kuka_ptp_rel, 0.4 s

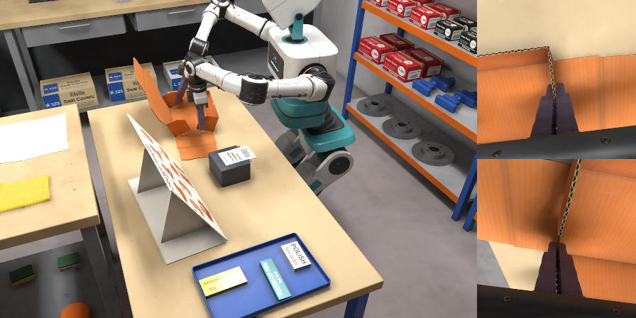R joints 116 33 -115 105 -95 66 -108, 539 -138 840, 41 1 -91, -2 100 0, 3. L joints 107 25 -102 92 -74 85 -114, 470 92 839, -1 0 -100, -2 100 0, 3. Torso joints 213. Base. Camera 644 1576 1790, -17 -78 -60, -98 22 -1

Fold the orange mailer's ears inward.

R: PTP_REL {A1 0.57, A2 0.47, A3 -0.47, A4 2.09, A5 -2.45, A6 -0.37, A7 2.60}
R: GRIP(2.9)
L: PTP_REL {A1 -1.05, A2 -1.30, A3 0.41, A4 -4.00, A5 2.39, A6 2.05, A7 -2.54}
L: GRIP(3.7)
